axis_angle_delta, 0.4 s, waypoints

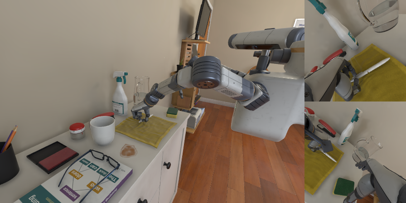R 439 55 143, 0 0 -100, 100 0 0, 96, tips 15 -12 123, 21 106 124, 4 106 125, -13 107 122, -28 104 102. L 531 259 23, 0 -1 -100, -100 1 0, 1, tips 18 -33 108, 19 -53 108, 6 -44 63, -10 -41 57, -22 -42 51. Camera 145 854 396, 45 -83 -34, -87 -49 5

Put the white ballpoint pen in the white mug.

right position: 0.0 0.0 0.0
left position: 0.0 0.0 1.1; gripper: 0.0; thumb: 0.1 -0.7 -0.5; index: 0.2 1.0 -0.6; middle: 0.0 0.0 0.0; ring: -0.1 -0.1 -0.1; little: 0.0 0.0 0.0
